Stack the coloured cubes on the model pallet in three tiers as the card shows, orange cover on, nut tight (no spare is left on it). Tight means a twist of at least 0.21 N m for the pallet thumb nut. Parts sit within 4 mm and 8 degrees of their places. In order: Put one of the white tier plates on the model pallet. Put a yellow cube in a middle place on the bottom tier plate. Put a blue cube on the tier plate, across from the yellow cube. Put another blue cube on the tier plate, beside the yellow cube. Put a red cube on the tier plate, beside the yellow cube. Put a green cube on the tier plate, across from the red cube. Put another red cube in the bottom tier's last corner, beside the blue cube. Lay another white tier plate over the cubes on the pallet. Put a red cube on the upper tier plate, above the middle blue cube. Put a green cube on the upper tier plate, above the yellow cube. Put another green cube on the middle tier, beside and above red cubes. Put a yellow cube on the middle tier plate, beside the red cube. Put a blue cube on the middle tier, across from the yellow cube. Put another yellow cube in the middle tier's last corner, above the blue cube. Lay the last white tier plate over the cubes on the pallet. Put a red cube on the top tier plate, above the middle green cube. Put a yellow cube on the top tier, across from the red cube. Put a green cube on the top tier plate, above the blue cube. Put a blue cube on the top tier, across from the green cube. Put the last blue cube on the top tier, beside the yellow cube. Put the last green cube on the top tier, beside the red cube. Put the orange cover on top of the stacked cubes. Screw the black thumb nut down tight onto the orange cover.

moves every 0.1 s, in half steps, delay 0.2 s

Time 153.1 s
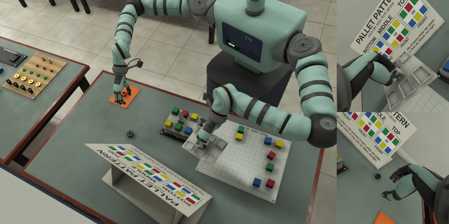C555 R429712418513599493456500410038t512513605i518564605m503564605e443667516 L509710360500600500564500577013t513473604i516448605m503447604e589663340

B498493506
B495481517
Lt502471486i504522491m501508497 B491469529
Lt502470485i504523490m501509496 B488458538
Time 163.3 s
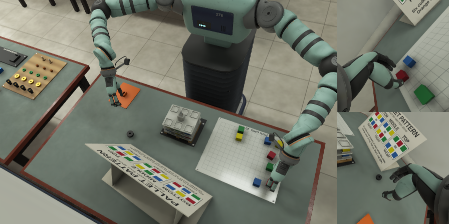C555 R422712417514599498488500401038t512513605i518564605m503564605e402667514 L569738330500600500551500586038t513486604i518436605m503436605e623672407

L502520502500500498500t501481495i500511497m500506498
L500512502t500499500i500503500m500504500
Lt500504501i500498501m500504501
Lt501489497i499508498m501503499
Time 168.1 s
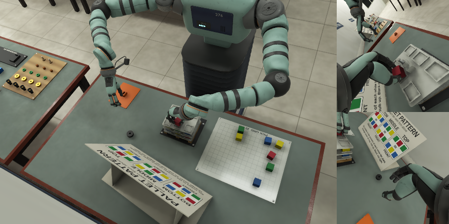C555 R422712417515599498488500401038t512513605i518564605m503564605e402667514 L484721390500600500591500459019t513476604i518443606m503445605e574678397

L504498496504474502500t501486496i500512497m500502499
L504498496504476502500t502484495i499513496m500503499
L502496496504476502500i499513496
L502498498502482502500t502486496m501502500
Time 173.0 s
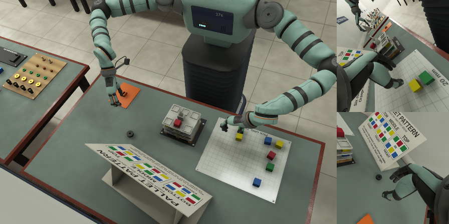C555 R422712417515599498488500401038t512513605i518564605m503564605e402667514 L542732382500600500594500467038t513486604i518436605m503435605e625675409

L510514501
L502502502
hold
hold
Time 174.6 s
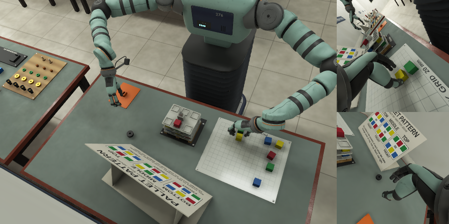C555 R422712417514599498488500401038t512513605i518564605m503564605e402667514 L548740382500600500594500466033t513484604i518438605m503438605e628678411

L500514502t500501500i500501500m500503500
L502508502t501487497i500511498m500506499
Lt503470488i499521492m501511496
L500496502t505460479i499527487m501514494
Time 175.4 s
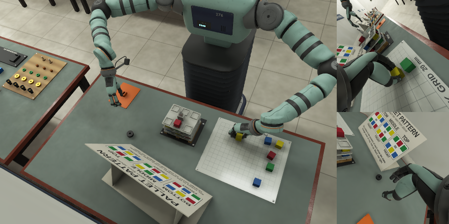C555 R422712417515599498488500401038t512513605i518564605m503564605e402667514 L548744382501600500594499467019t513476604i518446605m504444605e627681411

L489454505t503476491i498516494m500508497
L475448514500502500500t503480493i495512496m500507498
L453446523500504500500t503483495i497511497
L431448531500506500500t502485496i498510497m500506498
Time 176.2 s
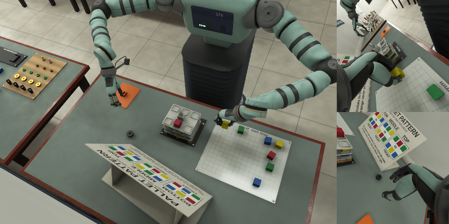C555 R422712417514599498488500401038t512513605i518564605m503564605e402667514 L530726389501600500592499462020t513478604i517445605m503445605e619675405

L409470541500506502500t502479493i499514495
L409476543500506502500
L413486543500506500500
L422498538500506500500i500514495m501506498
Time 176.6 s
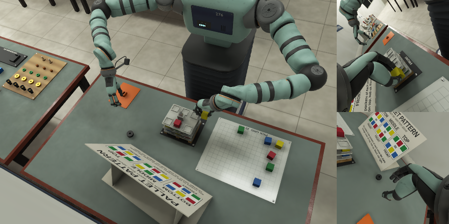C555 R422712417514599498488500401038t512513605i518564605m503564605e402666514 L510719398500600500590499457020t513477604i517446605m503445605e603674399

L438506532500504502500
L460508522500502504500
L480508514500502502500t501480493i500513495
L495504506
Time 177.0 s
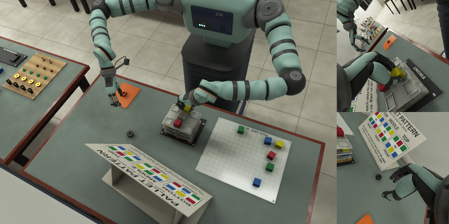C555 R422712417515599498488500401038t512513605i518564605m503564605e402666514 L493720406501600500589499454020t513478604i517446605m503445605e586676397

Lt501481494i500512496
hold
Lt501480494i499513496
L502496502
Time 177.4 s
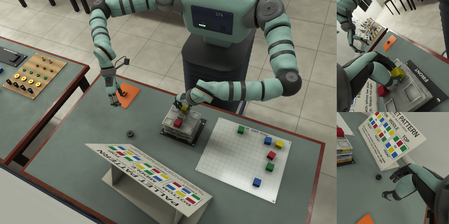C555 R422712417515599498488500401038t512513605i518564605m503564605e402666514 L492721406500600500588500453020t513477604i518446605m504445605e584677397

hold
L504500500500496504500
L504502500499494506500
L504504500
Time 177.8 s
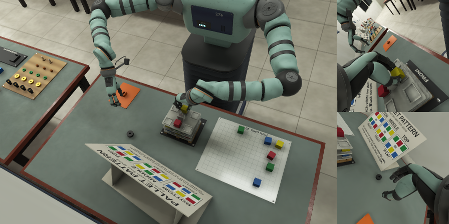C555 R422712417515599498488500401038t512513605i518564605m503564605e402666514 L491721407500600500589500454020t513477604i518445605m504445605e584677397

L502506502t502481494
L502506502
L502506500
hold
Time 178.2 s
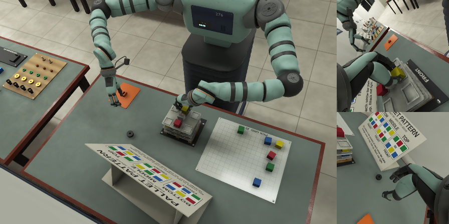C555 R422712417515599498488500401038t512513605i518564605m503564605e402666514 L492722406498600500590502456020t513477604i518445605m504445605e585679397

L502498502
hold
hold
Lt501491497i500506498m500503499
L502498502t500499500i500501500m500501500
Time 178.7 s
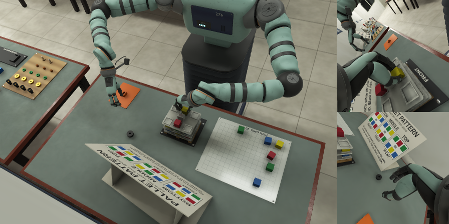C555 R422712417515599498488500401038t512513605i518564605m503564605e402666514 L492723406498600500590502456020t513477604i518445605m504445605e585679397

Lt500501500i500499500m500499500
Lt500501500i500498500m500498500
L502494500t500501500i500498500m500497500
L502488500t500502500i500497500m500497500
L504476500t500507500i500492500m500493500
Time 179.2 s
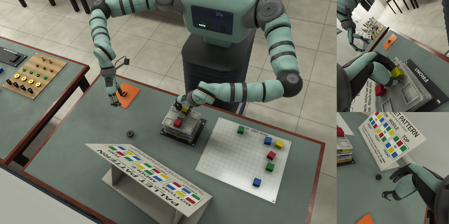C555 R422712417515599498488500401038t512513605i518564605m503564605e402666514 L492723406498600500590502456024t513480604i518444605m504443605e585679397

L506464501t500506500i500493500
L517458492
L532456479498498500500
L552466465496500502500
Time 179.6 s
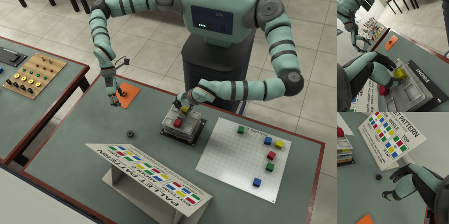C555 R422712417515599498488500401038t512513605i518564605m503564605e402666514 L492719406498600500590502456035t513484604i518437605m504437605e586677397

L569482453496500502500
L578494448496500502500
L580504444496500502500
L582510444496500502500
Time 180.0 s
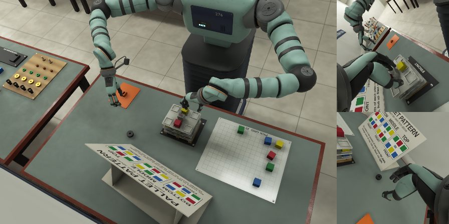C555 R422712417515599498488500401038t512513605i518564605m503564605e402666514 L502712398497600497590501456038t513486604i518436605m504435605e596672397

L582514444494500501500
L580518444494500501500
L578520446494500499500
L578522446494500499500e537498516
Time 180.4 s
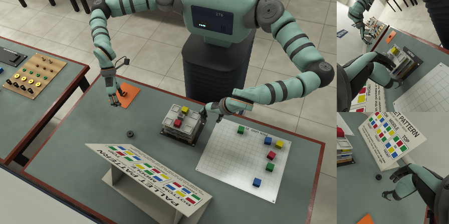C555 R422712417515599498488500401038t512513605i518564605m503564605e402666514 L520715385495600493590502456038t513486604i518436605m504435605e611673401

L578524446496498502500
L578524446496498502500
L578524446494500501500
L578526446494500501500
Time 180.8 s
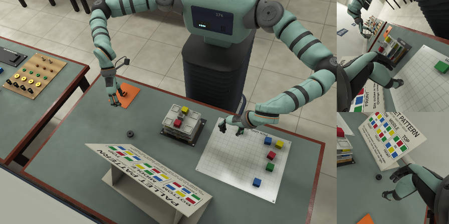C555 R422712417515599498488500401038t512513605i518564605m503564605e402667514 L538720372494599490590501456038t513486604i518436605m504435605e620673406

L578528448494500499500
L576530447494500499500
L574532447494500501500
L565532454494498501500
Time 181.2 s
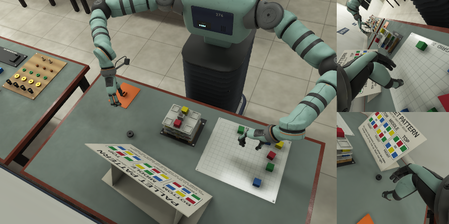C555 R422712417514599498488500401038t512513605i518564605m503564605e402667514 L556727360492599486590501456038t513486604i518436605m504435605e625675409

L554532463
L537528476496500500500
L519522488
L508510497
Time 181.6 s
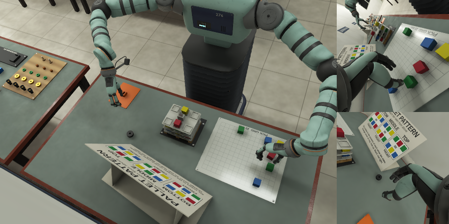C555 R422712417514599498488500401038t512513605i518564605m503564605e402667514 L570734349491598483590501457038t513486604i518436605m504435605e624680409

L502500500
hold
hold
L500510504500498500500t500497500i500503500m500503500
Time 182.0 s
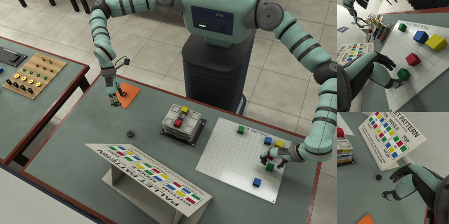C555 R422712417514599498488500401038t512513605i518564605m503564605e402667514 L573738347491598481590500456038t513486604i518436605m504435605e623682409

L498524504498496498500t500491500i500509500m500508500e494506499
L498524504498496500500t500496500i500503500m500501500
L500518504500498500500t501482495i500511497m500506498
L500512502t500498500i500504500m500504500
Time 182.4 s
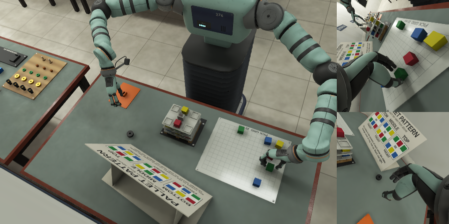C555 R422712417514599498488500401038t512513605i518564605m503564605e402667514 L573741347492598481591499458029t513481604i518441606m504440605e623683409

L500502502i500502500
Lt501494499i500504499m500501500
Lt503475491i499514495m500505498
L500494502t505462480i499523490m500510495
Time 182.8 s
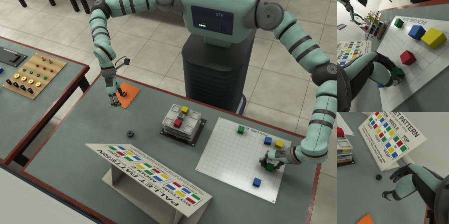C555 R422712417514599498488500401038t512513605i518564605m503564605e402667514 L573744347492598481591499458023t512479604i518443605m504443605e622684409

L500488502t505463480i499524489m500511495
L500474502t505463480i498527488m501514494
L495462506500498500500t505465482i498526489m501514495
L479456512500488500500t505467484i499525490m500512496
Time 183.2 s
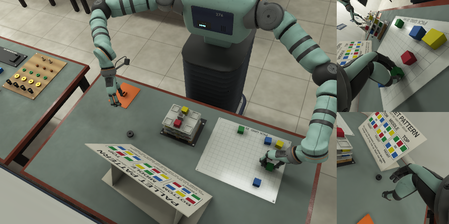C555 R422712417514599498488500401038t512513605i518564605m503564605e402667514 L573743347492598481591499459019t513474603i518444605m503443605e622684409

L462456518500478502500t505470486i498521492m500511496
L447462523500472502500t504473488i499519493m500509497
L439470526500468502500t503476490i500517494m500507497
L437474528500466502500t503479492i500515495m500507498
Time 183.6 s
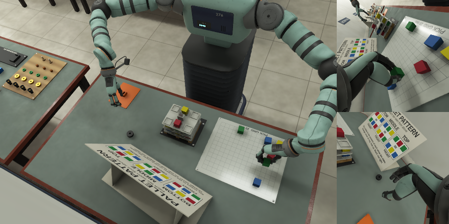C555 R422712417514599498488500401038t512513605i518564605m503564605e402667514 L567734349494598480595499470019t513475604i517444605m503443605e626679410

L437478526500468500500t502480493i500514496m500506498
L443482524500470500500t502481494
L449482523500472502500t502482494i499513496e491482491
L452484521500476502500e485484488
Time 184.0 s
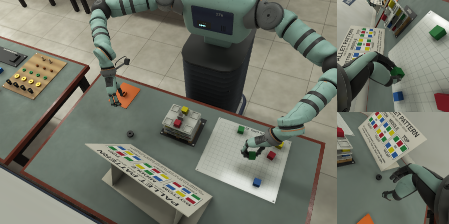C555 R422712417514599498488500401038t512513605i518564605m503564605e402667514 L553729355500598479600499495020t513476604i518444605m503443605e628674411

L454486519500478502500m500505498
L458486520500478502500t502479493i500514496m500506498
L460488518500478500500t503477492i500515495m500507498
L460488518500478500500t503477491i499516494
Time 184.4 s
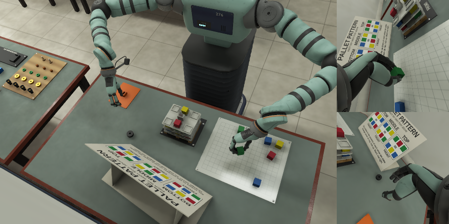C555 R422712417514599498488500401038t512513605i518564605m503564605e402666514 L542727359503598479599500514020t513476604i517444605m503443605e625671408

L460490518500480500500
L458488518500478502500t503478492i499515495
L456488520500478502500
L456488520500476500500
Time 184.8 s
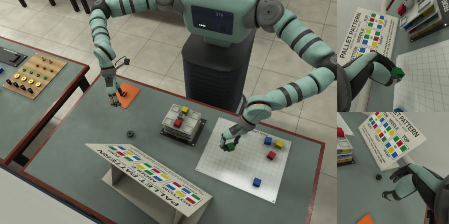C555 R422712417514599498488500401038t512513605i518564605m503564605e402666514 L533725362507598480595500530019t513475604i517444605m503443605e620671406

L454488521500474500500t502479492
L449486523500474502500
L447486523500474500500t502480493i500514496m501506498
L447486525500472500500
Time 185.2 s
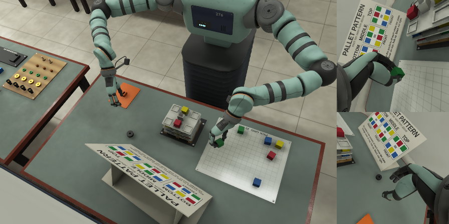C555 R422712417514599498488500401038t512513605i518564605m503564605e402666514 L523723367510598481588500548020t513476604i517444605m503443605e612672402

L443486526500470500500
L441486528500468500500t502481493
L441486530498468502500i499513496
L440486532498468502500
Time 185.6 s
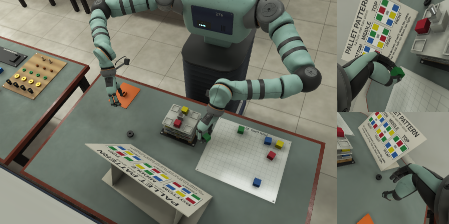C555 R422712417514599498488500401038t512513605i518564605m503564605e402666514 L508720373514598485573500568020t513476604i518444605m504443605e594674397

L442488534500468500500
L452494537500470500500e419490502
L468500539500474500500
L483506532500482500500
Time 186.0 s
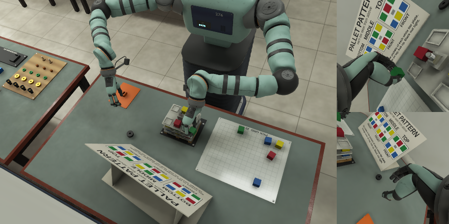C555 R422712417515599498488500401038t512513605i518564605m503564605e402666514 L497719379517598488557500582020t513476604i518444605m504443605e580674396

L494510523500490502500
L501506512
L502500504500500500500
L502498502
